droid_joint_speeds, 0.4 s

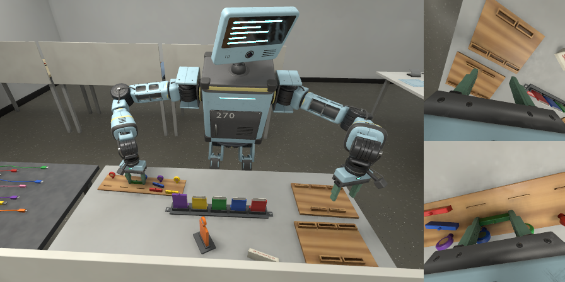R joints 91 85 -98 111 78 -64 29, 356 -477 20, 1 0 -100, -1 -100 0, 61. L joints 99 55 -70 85 82 -99 45, 542 394 195, 0 0 -100, 29 -96 0, 70. Torso joints 453. Base. Camera 1160 -49 816, -83 -6 -55, -7 100 1

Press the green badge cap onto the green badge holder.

[0.11, -0.05, 0.16, 0.20, 0.04, -0.29, 0.21, 0.53, 0.00, 0.00, 0.00, -0.01, 0.00, 0.00, -0.01, 0.36, 0.000, 0.000, 0.000, 0.000]
